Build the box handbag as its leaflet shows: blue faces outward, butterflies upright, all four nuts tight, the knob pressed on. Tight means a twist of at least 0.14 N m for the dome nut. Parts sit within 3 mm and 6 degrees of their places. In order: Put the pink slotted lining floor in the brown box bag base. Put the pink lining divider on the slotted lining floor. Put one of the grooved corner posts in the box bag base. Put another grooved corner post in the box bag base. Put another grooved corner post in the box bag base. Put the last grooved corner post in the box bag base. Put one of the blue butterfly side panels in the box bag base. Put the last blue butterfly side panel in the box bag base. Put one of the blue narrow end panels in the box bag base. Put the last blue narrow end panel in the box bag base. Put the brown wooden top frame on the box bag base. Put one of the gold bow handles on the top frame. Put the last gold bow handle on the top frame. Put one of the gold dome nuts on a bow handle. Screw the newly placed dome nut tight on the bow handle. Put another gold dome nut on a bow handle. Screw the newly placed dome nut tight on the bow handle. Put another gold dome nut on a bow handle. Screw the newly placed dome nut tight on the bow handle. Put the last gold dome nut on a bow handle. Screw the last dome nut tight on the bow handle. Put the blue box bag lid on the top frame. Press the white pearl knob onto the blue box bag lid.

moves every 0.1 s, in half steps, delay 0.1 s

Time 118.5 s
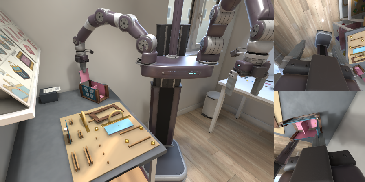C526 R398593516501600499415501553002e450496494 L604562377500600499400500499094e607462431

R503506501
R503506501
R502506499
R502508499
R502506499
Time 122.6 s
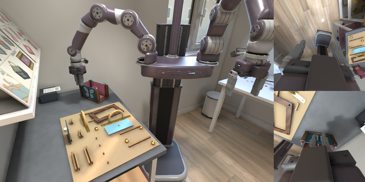C526 R404601469500600501401500515018e450490469 L604562377500600499400500499094e607462431

R519496368497466499500e502490426 Le500502500
R520496370497468499500
R519496368497468499500
R519496368497466499500
R519496368498466501500
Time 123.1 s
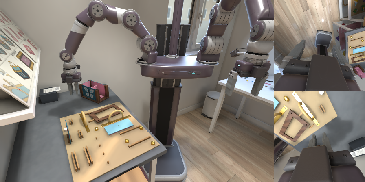C526 R409600434500600500401500484022e453489448 L604562377500600499400500499094e607462432

R520496370500466500504
R517496369497468499500
R516500375497468499500
R514504386497470499500
R513516406497476499500
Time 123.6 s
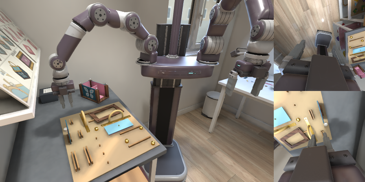C526 R414600401500600500410501456026e456496429 L604562377500600499400500499094e607462432

R510534430498482501500
R507546457498488501500
R504550478
R502540492
R502518499
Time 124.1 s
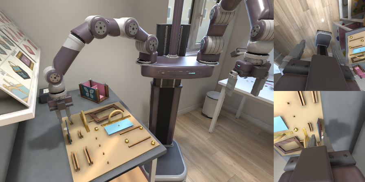C526 R415611390501600500415501448026e456507422 L604562377500600499400500499094e607462432

hold
R502498503
hold
hold
R501498502500498500500
R502498503
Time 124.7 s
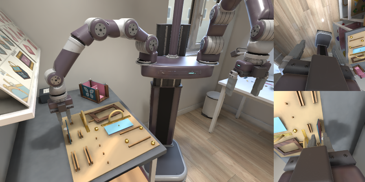C526 R415612390500600500415500448026e456507422 L604562377500600499400500499094e607462432

hold
R501496504
hold
hold
hold
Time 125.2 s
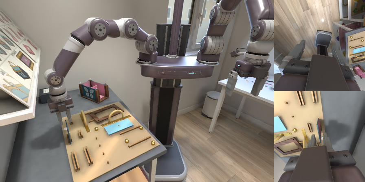C526 R415612390500600500415500447026e456507422 L604562377500600499400500499094e607462432

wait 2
R501520502500502500500
R500542500
R499542498
R499530498
R501514502
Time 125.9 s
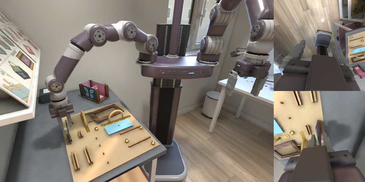C526 R414620390501600500415501448026e454515421 L604562377500600499400500499094e607462432

R502502503
hold
hold
R501498502500500500473
hold
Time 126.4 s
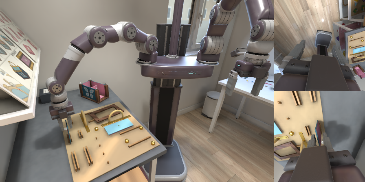C526 R414621390501600500415500448026e454515421 L604562377500600499400500499094e607462432

R501496502
hold
hold
hold
hold
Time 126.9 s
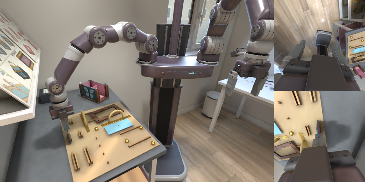C526 R414621390501600500415501448002e454515421 L604562377500600499400500499094e607462432

hold
R501470502
R502440503
R504412509499502498500
R508396519499506498500
R510398536500510500500
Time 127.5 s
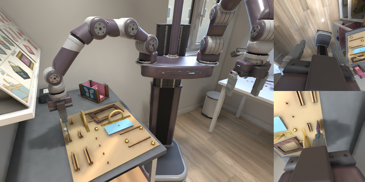C526 R415605391500600499414500449002e457501424 L604562377500600500400500499094e607462432

R514414556502516499500
R518434580502524499500
R522450599501530497500
R525462614501534497500
R528468622502538499500
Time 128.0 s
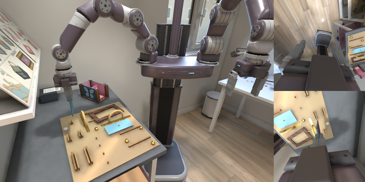C526 R419588413500600498405500470002e462482438 L604562377500600500400500499094e607462432

R529472623502538499500
R529472623502538499500
R527472624503538498500
R527472624503538498500
R527472624502538499500
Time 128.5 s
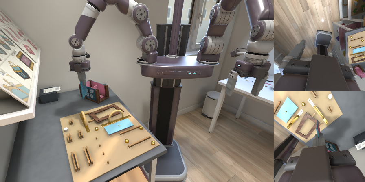C526 R425581445500600498400500505002e469470457 L604562377500600500400500499094e607462431

R529470623502540499500
R529472623502540499500
R529474623503538501500
R527482617504536499500
R525494607503532498500
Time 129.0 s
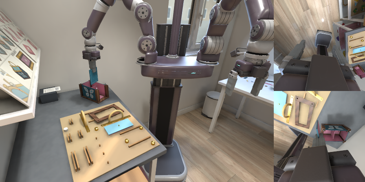C526 R432574477499600498408500539002e477464472 L604562377500600499400500499094e607462431

R518514587503526498500
R515536565502520499500
R511556544502514499500
R508568529502510499500
R505558514
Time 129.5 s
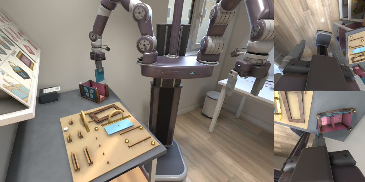C526 R435585492501600499416501554002e472470481 L604562377500600499400500499094e607462431

R503540505
R503522501501500502500
hold
hold
hold
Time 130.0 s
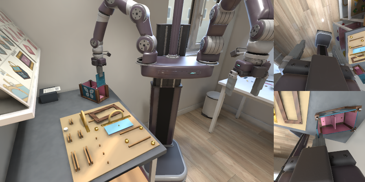C526 R435591493500600500416500554002e469473482 L604562377500600499400500499094e607462432

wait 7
R504500499
R504504499
R502508499501498502500
R502510499
R503510501
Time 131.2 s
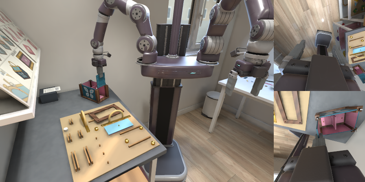C526 R436593492500600500416500554002e468474482 L604562377500600499400500499094e607462432

R501510502
R501508502
R502508499
R502506499
hold
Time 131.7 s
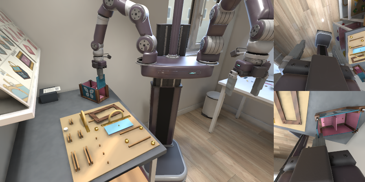C526 R435596492500600500416500554002e466476483 L604562377500600499400500499094e607462432

R503500501
hold
hold
R501516502
R501534502
R501542502
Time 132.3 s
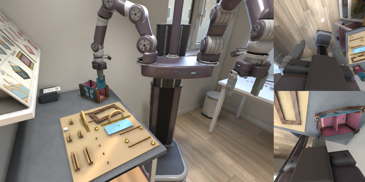C526 R436600493500600500416500554002e464479484 L604562377500600499400500499094e607462432

R500544500500500500500
R502548499
R503548501
R501544502
R503540501
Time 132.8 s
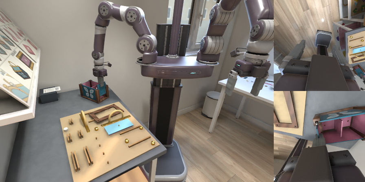C526 R435613493500600500416500554002e457489486 L604562377500600499400500499094e607462432

R503530501
R501520502
R503514501
R502510499
R502506499
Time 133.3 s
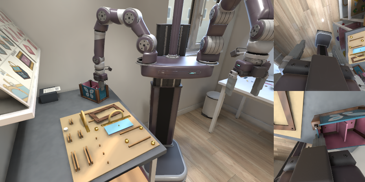C526 R435619493500600500416500554002e455494487 L604562377500600499400500499094e607462432

hold
hold
R501500502500500500513
hold
hold
hold
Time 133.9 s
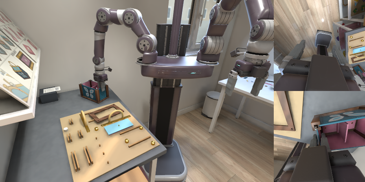C526 R435620493500600500416500554015e455495487 L604562377500600499400500499094e607462432

R502492499
R502470499
R503446498
R506434491500502500503
R508434480500506500506
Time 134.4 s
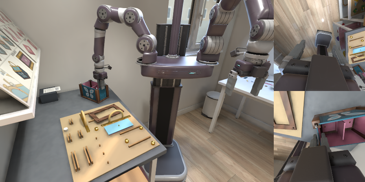C526 R435612492500600500416500554015e459487485 L604562377500600499400500499094e607462432

R513452462499508498500
R514470449499510498504
R513488445499510498500
R513502445500512500508
R519516429498514501500
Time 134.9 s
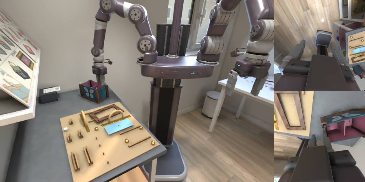C526 R438603481500600500420500561034e462480476 L604562377500600499400500499094e607462432

R522528412497518502506
R524546411498518501500
R522564422498516501500
R514578439498512504500e477570453 Le500498500
R511586459497508507500e497584468 Le500496500
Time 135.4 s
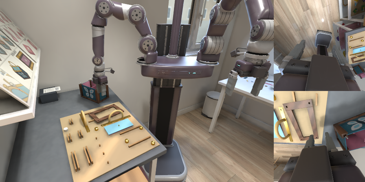C526 R443615460499600500430499572039e456491461 L604562377500600499400500499094e607462432

R507578478e515580483 Le499496498
R503556491498502504503e518562495 Le499496498
R502528499
R500508500
hold
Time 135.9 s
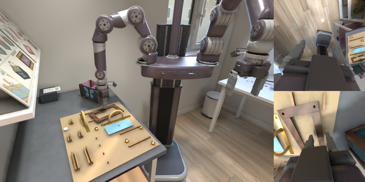C526 R444631456496600499433498574042e460505459 L604562377500600499400500499094e607462431

R501498502
R503498501500500500500e492498498 Le500498500
Re489498498
hold
hold
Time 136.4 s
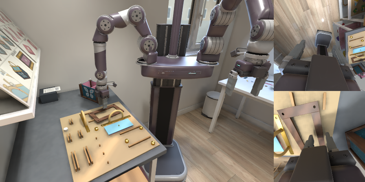C526 R444631456496600499432498574042e459504458 L604562377500600500400500499094e607462431

R501498502
hold
hold
hold
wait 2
R501516502
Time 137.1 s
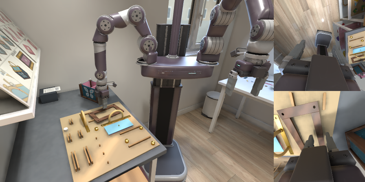C526 R444631456496600499433498574042e459504459 L604562377500600499400500499094e607462431

R498534501
R498534501
R498524501
hold
R503502501
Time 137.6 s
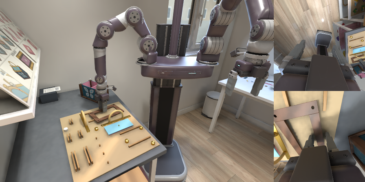C526 R444638456496600499433498574042e458512459 L604562377500600499400500499094e607462431

hold
hold
R501498502500500500460
R501498502500500500460
R503498501500500500469
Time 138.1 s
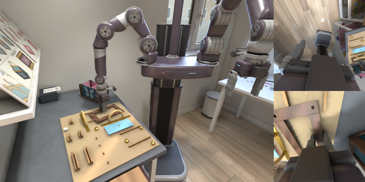C526 R444638456496600499433498574025e458512459 L604562377500600499400500499094e607462431

hold
hold
hold
R501468502
R501434504e487434499 Le500502500
R498408511501506497500e473406504 Le500504500
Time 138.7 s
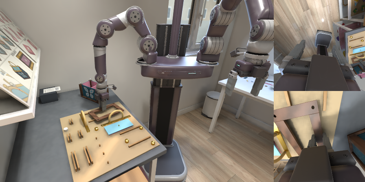C526 R444632456496600499432497574025e458505458 L604562377500600500400500499094e607462431

R495396521501514494500
R495412528499518496500
R495440532501518497500
R493456532502518499500
R490460531500520500500
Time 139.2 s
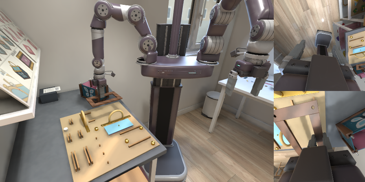C526 R441612463498600500444499583025e458486464 L604562377500600499400500499094e607462431

R488464532500520500500
R490472536500520500500
R493480536499522498500
R492482537501524497500
R489482537502522499500
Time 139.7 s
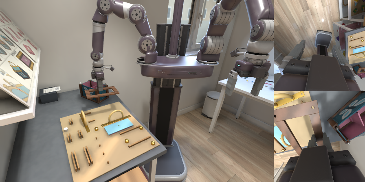C526 R438605471499600500462500592025e461481471 L604562377500600499400500499094e607462431

R489484537502522499500
R489484537500524500500
R480480560500538500500
R468478592500556500500
R463476612500570500500
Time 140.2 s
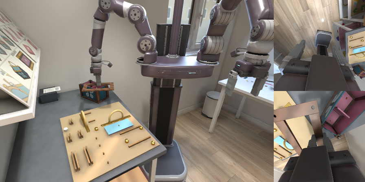C526 R433601486500600500494500600025e462480480 L604562377500600500400500499094e607462431

R462476618502574499500
R464480607502566499500
R472486590501556497500
R481504564501542497500
R486524543500528500500
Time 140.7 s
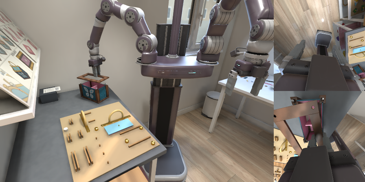C526 R424598512502600499548500588025e460484494 L604562377500600499400500499094e607462431

R493536522501514502500
R497536507
R500522500
R503508498500500500500
hold
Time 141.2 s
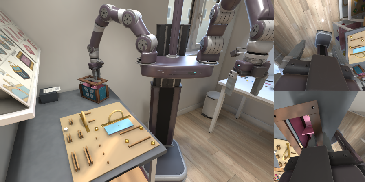C526 R423605515502600499553500585025e457490497 L604562377500600499400500499094e607462431

hold
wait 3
R503500501
R502504499502500499500
R502508499
R502508499502500499500
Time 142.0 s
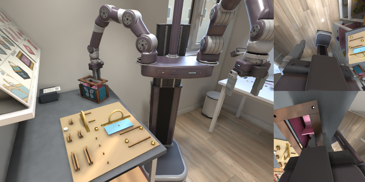C526 R423606515502600500553499585025e457491497 L604562377500600499400500499094e607462431

R502508499
R502510499
R503510501
R503508501
R502508499
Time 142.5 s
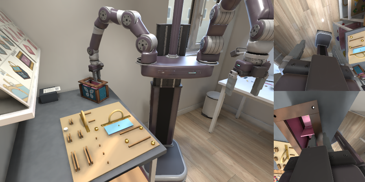C526 R423609515503600501553498585025e456493497 L604562377500600499400500499094e607462431

R502508499
R500510500
R501510502
R501508502
R502508499
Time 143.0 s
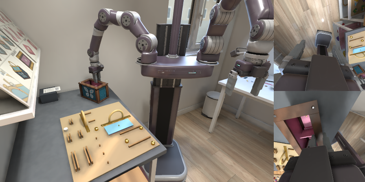C526 R423612515503600501553498585025e455496498 L604562377500600499400500499094e607462431

R502506499
hold
hold
R502498499
hold
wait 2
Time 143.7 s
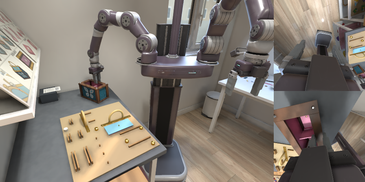C526 R423613515503600501553498585025e454496498 L604562377500600499400500499094e607462431

R503498501500500500513
hold
hold
hold
R502488499
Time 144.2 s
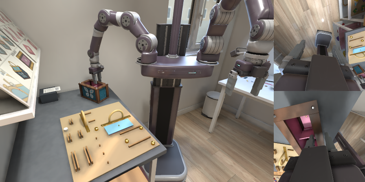C526 R423613515503600501553498585038e454496498 L604562377500600499400500499094e607462431

R502462496500502500500
R503442486
R502442467499504503500
R502458443499508503500
R503478416498512504500
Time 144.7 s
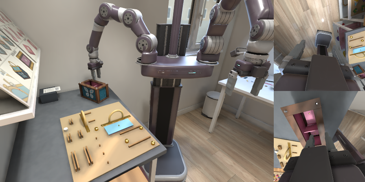C526 R423602508501600501556499583038e458486492 L604562377500600499400500499094e607462431

R503492391498516504500
R505500376498518501500
R506504367498518501497
R506506363498518501500
R506504363497518499500
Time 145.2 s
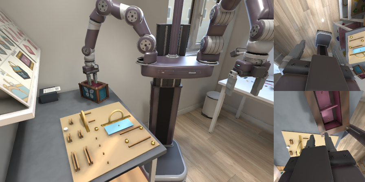C526 R423602475500600501569500573035e457483472 L604562377500600499400500499094e607462431

R508504363497518499500
R508506363497520499500
R506506363497520499500
R505508366497518499500
R503510374498518501500
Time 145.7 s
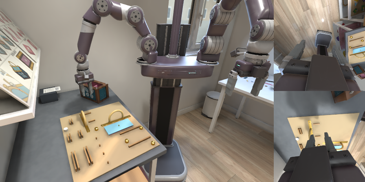C526 R425603439500600501580499560035e458485449 L604562377500600499400500499094e607462431

R506518392497516499500
R505534419496512501500
R503548444
R501554470498504501500
R501546487
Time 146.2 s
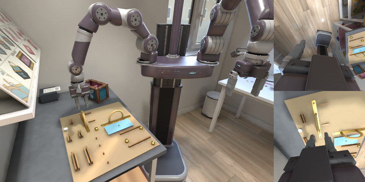C526 R426613420501600501585499552035e456495436 L604562377500600499400500499094e607462431

R501524497
hold
hold
hold
hold
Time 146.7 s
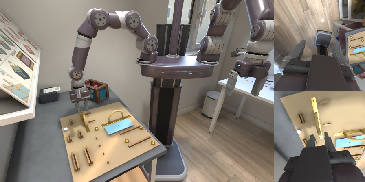C526 R426617419500600501586500552035e455498435 L604562377500600499400500499094e607462431

hold
hold
R501498502
hold
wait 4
R501520504 Le500508507
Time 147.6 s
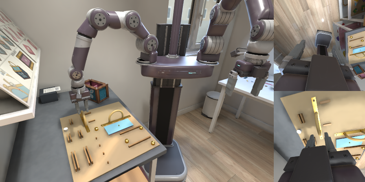C526 R425617419500600500586500552035e455498435 L604562377500600499400500499094e607462431

R501540504
R502542503
R501528502
R504514502
R504502502498500501500
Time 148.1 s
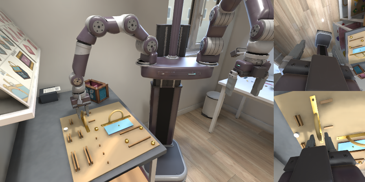C526 R425626420500600501586499552035e453505435 L604562377500600499400500499094e607463432

hold
R501498502
hold
R501498502500500500465
hold
